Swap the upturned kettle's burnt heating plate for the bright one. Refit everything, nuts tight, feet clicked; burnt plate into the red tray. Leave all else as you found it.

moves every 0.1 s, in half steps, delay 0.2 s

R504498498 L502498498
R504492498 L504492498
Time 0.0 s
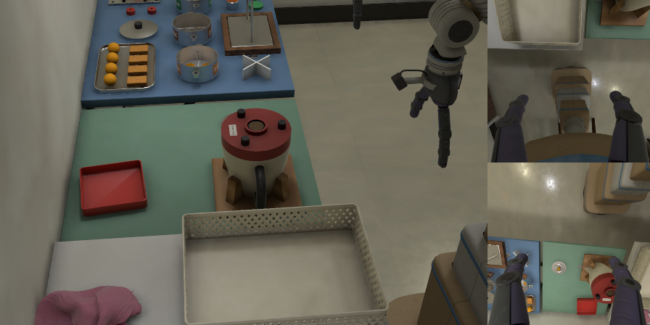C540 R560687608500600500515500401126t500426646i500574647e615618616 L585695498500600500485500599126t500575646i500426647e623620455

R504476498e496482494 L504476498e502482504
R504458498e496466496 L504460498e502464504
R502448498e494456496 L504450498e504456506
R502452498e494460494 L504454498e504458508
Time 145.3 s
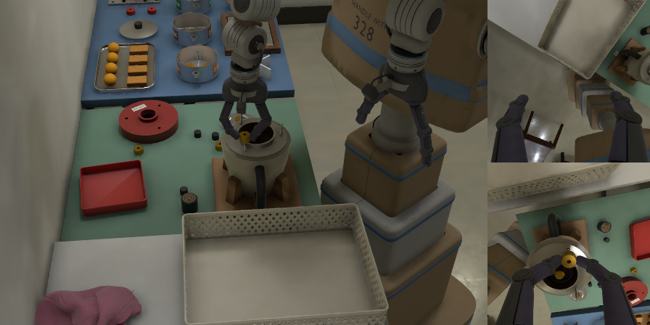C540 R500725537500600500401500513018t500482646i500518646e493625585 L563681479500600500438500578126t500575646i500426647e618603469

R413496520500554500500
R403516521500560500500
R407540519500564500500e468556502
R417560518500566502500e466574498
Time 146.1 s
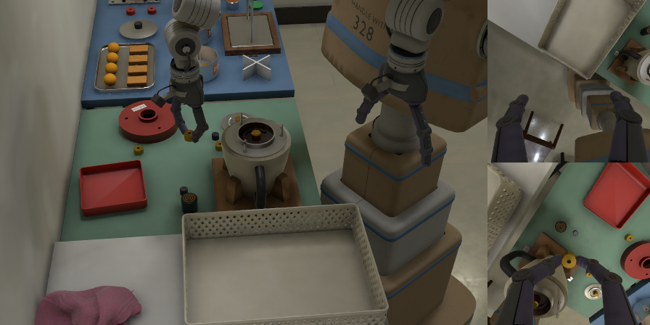C540 R468731543501600500437500578018t500482646i500518646e483638591 L563681479500600500438500578126t500575646i500426647e618603469

R451594512500556502500
R457596510500552502500
R474590505498530504500
R492584502498510504500
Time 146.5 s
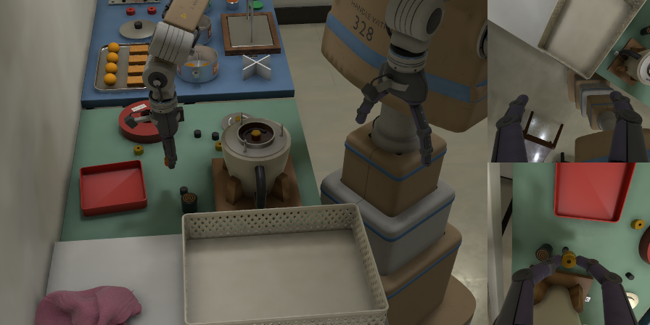C540 R455752546501600501478500598018t500482646i500518646e482657587 L563681479500600500438500578126t500575646i500426647e619603469

R502562498
R504542498
R504518500
hold
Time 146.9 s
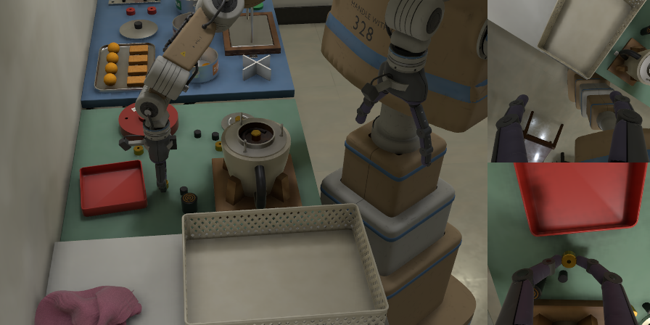C540 R451770546501600500492500600018t500482646i500518646e488674581 L563681479500600500438500578126t500575646i500426647e619603469

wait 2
Rt500507498i500490497
R504496504t500500501i500499500
R504494504t500498500i500502500
R504490504t500496500i500504500
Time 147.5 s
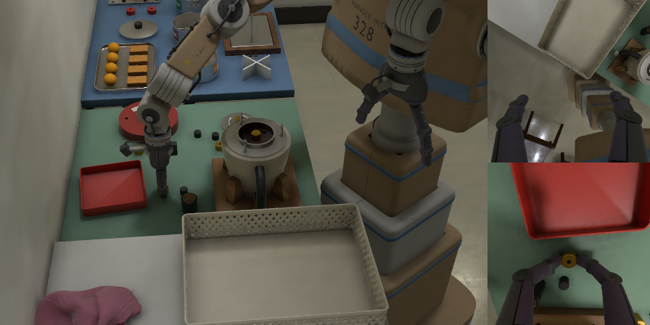C540 R451772546500600500492500600019t500482646i500518646e490676580 L563681479500600500438500578126t500575646i500426647e618603469

R504468504t500490499i500510499
R506442504t500478499i500522499
R510416505t500469500i500531500
R514400505t500464500i500537500
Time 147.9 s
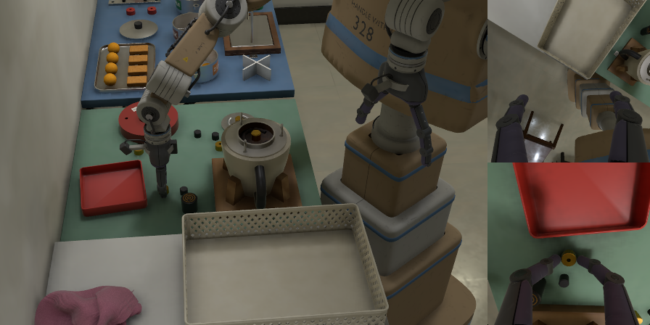C540 R451771546500600500492500600025t500479646i500521647e488673581 L563681479500600500438500578126t500575646i500426647e618603469

R522392507t500474500i500530500
R530394508t500483499
R532392506
R534398506
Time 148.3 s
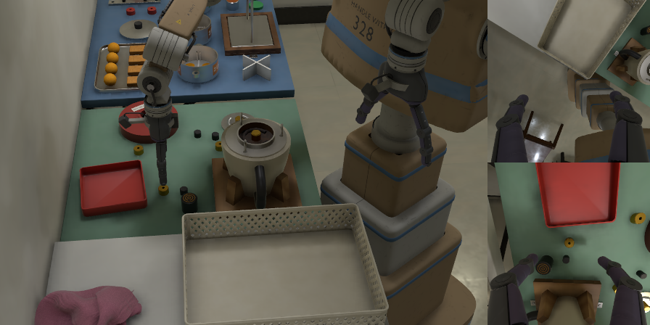C540 R454750546499600499492501600105t500438647i500560647e481657589 L563681479500600500438500578126t500575646i500426647e619603469

R546404506e507432514
R562416507e511430515
R582446510e511444515
R600478511
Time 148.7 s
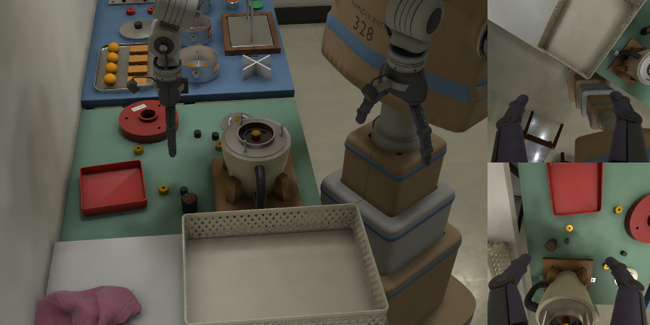C540 R461728546499600499492501600120t500431646i500568647e480641596 L563681479500600500437500578126t500575646i500426647e618603469

R608498512
R608506510e508486492
R610510510
R608510510
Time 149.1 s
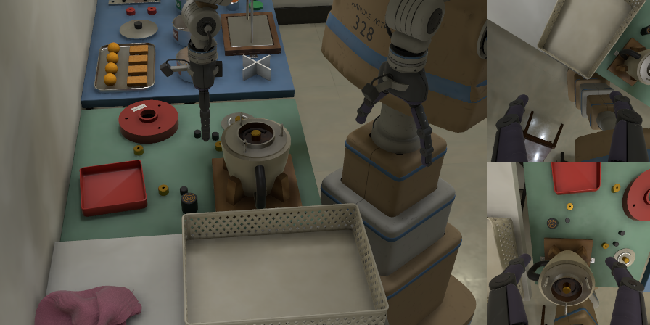C540 R480721548499600499492501600120t500431646i500568647e480633600 L563681479500600500437500578126t500575646i500426647e618603469

R588508509
R564506507
R534502506
R512500503
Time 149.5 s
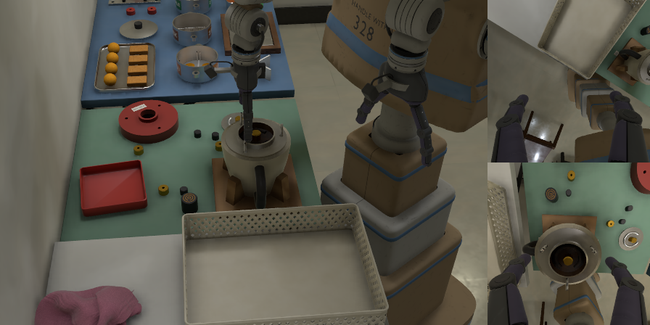C540 R502723550499600499492500600120t500431646i500568647e483631596 L563681479500600500438500578126t500575646i500426647e618603469

hold
R502498502
hold
hold
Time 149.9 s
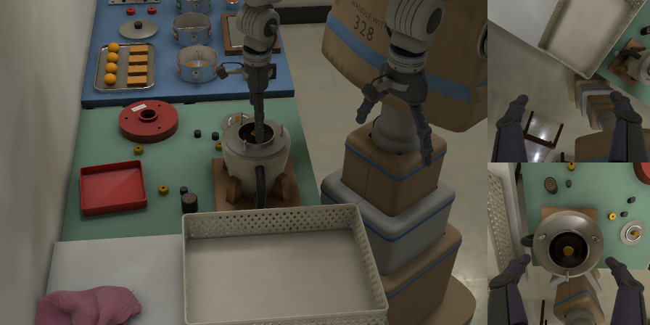C540 R506724550500600500492500600120t500431646i500568647e484632594 L563681479500600500438500578126t500575646i500426647e618603469

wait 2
R502516502t500513500i500489500
R502534502
R500536500t500511500i500489500
R500528500500498500500t500506500i500489500
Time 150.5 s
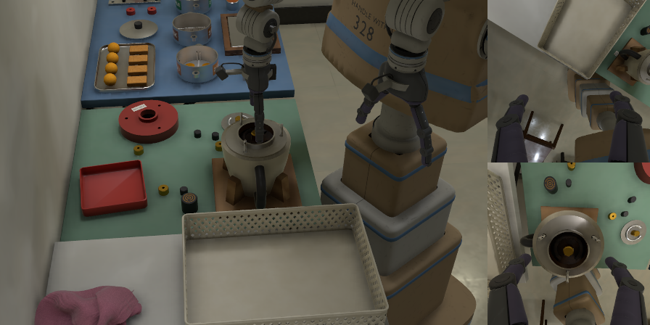C540 R506725551500600500492500600115t500434646i500566647e483633594 L563681479500600500438500578126t500575646i500426647e618603469

R502522502t500504500i500489500
R502516504t500504500i500490500
Rt500506500i500496500
R502500502t500500501i500499500
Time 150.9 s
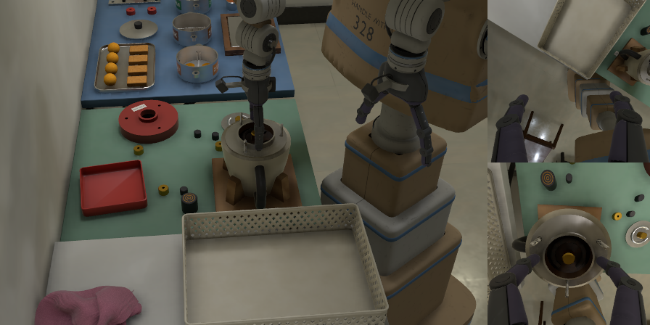C540 R506733550500600500491500600088t500446646i500551647e483638592 L563681479500600500438500578126t500575646i500426647e618603469

Rt500501501i500492500
Rt500506501i500483499
Rt500512500i500478498
Ri500481498
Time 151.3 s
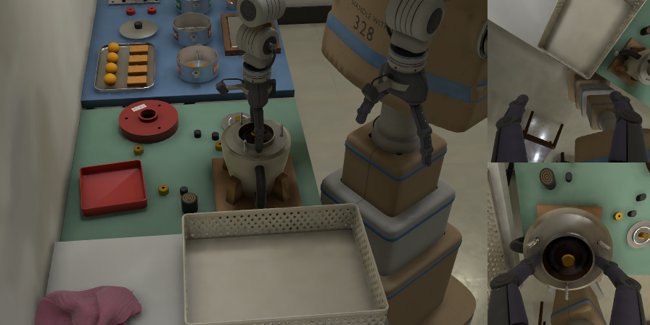C540 R506734550500600500491500600084t500447647i500548647e482639591 L563681479500600500438500578126t500575646i500426647e618603469

Rt500517499i500477497
R500494500
R500478502
R502458502
R502446502e509460511
R500442502
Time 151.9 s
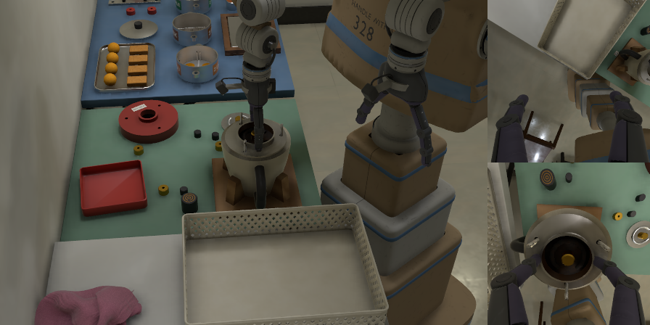C540 R506732550500600500491500600080t500449646i500546647e482638592 L563681479500600500438500578126t500575646i500426647e618603469

R492444506
R479450513
R452468530
R428488542
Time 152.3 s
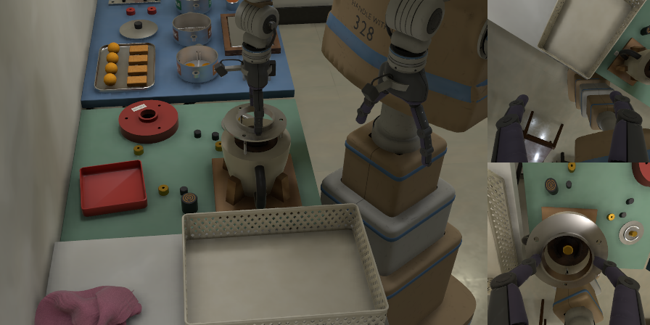C540 R505721551500600500491500600080t500448646i500545647e484629596 L563681479500600500438500578126t500575646i500426647e618603469

R415498550
R411502551
R413508552
R415516550
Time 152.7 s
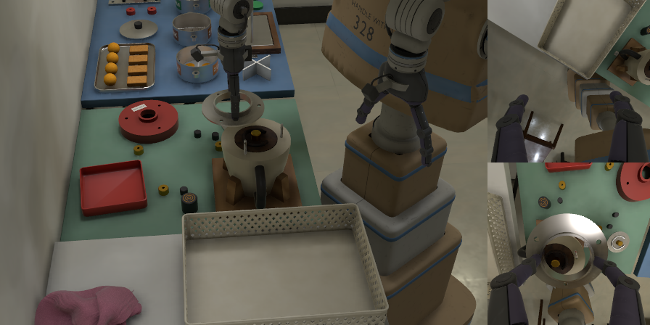C540 R491717559500600500491500600080t500448646i500545647e480628608 L563681479500600500438500578126t500575646i500426647e618603469

R424538544e486524531
R436560537e487534515
R450580529
R463590522
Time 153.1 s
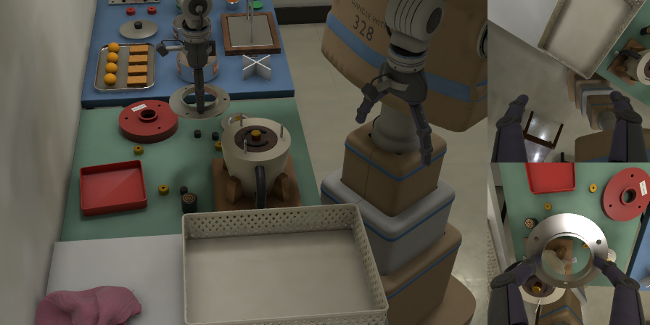C540 R472722569501600500491500600080t500448646i500545647e476632619 L563681479500600500438500578126t500575646i500426647e618603469

R467594518
R471592517e488568491
R475596517e493574490
R479596513
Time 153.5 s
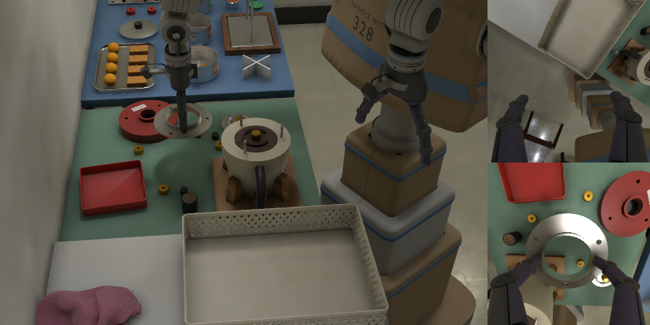C540 R462741574501600500491500600080t500448646i500545647e473644620 L563681479500600500438500578126t500575646i500426647e618603469

R490590507
R500574502
R504554498e505548490
R504536498e504536494
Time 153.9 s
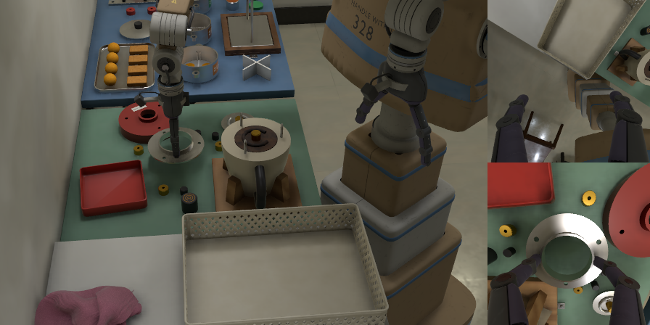C540 R457760577501600501491499600080t500448646i500545647e472658617 L563681479500600500438500578126t500575646i500426647e618603469

R502516498e502520492
R502502498
hold
hold
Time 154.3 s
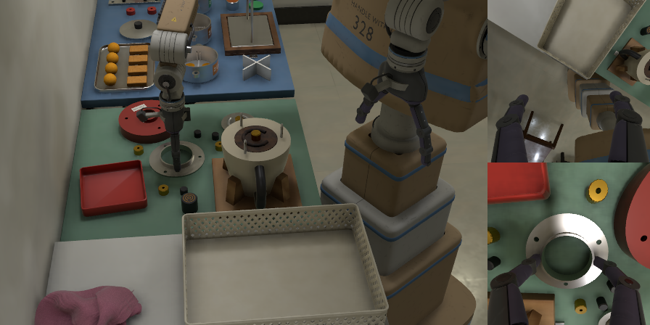C540 R457771577500600500491500600080t500448646i500545647e472666616 L563681479500600500438500578126t500575646i500426647e618603469

R504498500t500507500i500488499
Rt500500501i500500501
R504496500t500498500i500502500
R504492500t500496500i500504500
R502478500t500493500i500509500
R502462500t500495500i500509500
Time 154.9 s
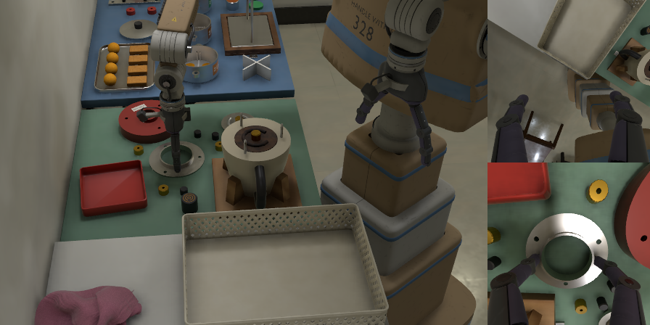C540 R457771577500600500491500600084t500446646i500547647e472666616 L563681479500600500438500578126t500575646i500426647e618603469

R504458500t500499500i500506500
R504462500t500502500
R502476500
Rt500502500
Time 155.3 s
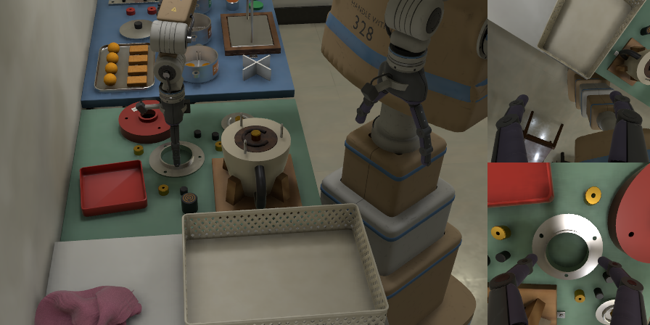C540 R457764577500600500491500600097t500442646i500556647e472662618 L563681479500600500438500578126t500575646i500426647e618603469

hold
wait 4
R504496500
hold
hold
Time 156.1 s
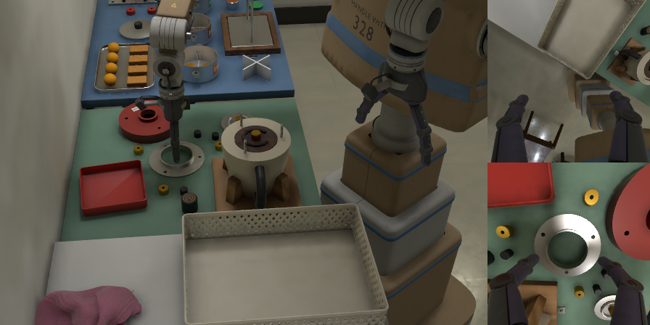C540 R457763577500600500491500600095t500444646i500556647e472660618 L563681479500600500438500578126t500575646i500426647e618603469

hold
R502470500t500511500i500489500
R502438500
R502412500i500489500
R504398500t500505500i500489500
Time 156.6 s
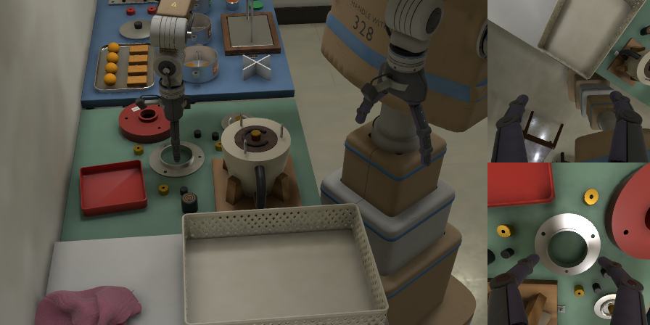C540 R457761577500600500491500600091t500446647i500554647e472659619 L563681479500600500438500578126t500575646i500426647e618603469

R504390500i500488500
R504390500t500504500i500488500
R508394498500502498500t500506500i500488500e514434501
R520398491498508494500t500511500i500488500e518428495
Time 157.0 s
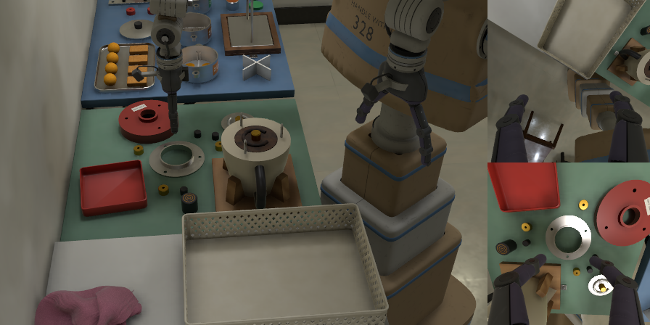C540 R457740577499600499491501600066t500456647i500539647e472647624 L563681479500600500438500578126t500575646i500426647e618603469

R549438475495528484500t500512500i500494500e512456493
R578478460489550471500t500512500i500494500e502494500
R593502453486558465500t500502499i500496499
R593508453484558465500t500505498i500488497
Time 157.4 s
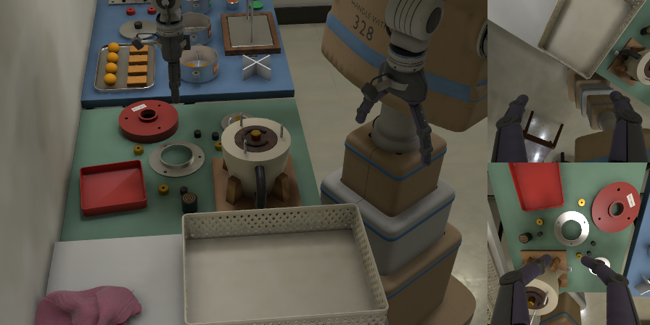C540 R462721574505600497501503600043t500467647i500526647e475635625 L563681479500600500438500578126t500575646i500426647e618603469

R595510453484558467500t500503499i500497499
R597510453484558467500t500509499i500492498
R595510453484556467500t500502501i500504502
R593512453484556467500t500501500i500498500
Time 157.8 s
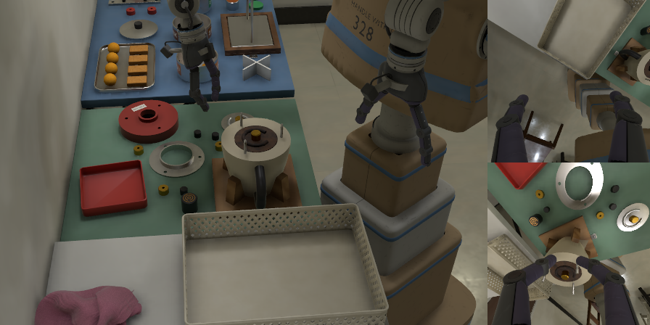C540 R480722564522596482540508591030t500472645i500520645e474641630 L563681479500600500438500578126t500575646i500426647e618603469

R576508462485548471500t500499501i500505502
R557504473489536479500
R533502484493518490500i500504501
R512500495496506496500i500502500
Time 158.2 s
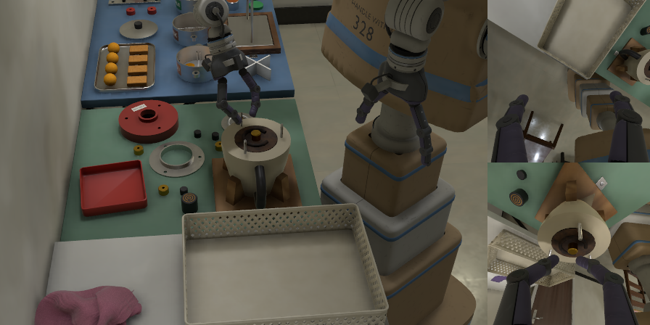C540 R502724553532585459577502564026t500476646i500519646e472651635 L563681479500600500437500578126t500575646i500426647e618603469

hold
hold
hold
hold
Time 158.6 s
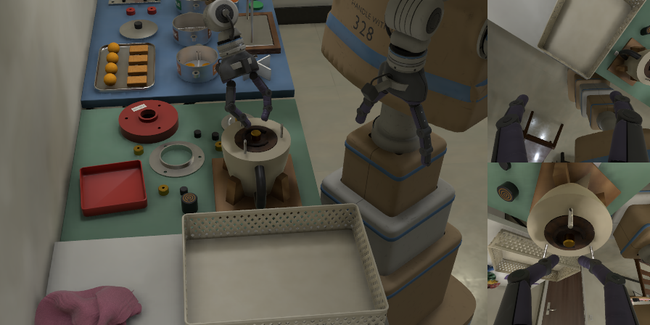C540 R505725551532583454582500557029t500477646i500522647e472654636 L563681479500600500438500578126t500575646i500426647e618603469

hold
R502512500t500503499i500496499
R502526500t500507498i500490497
R502530500t500501500i500499500
R502526500
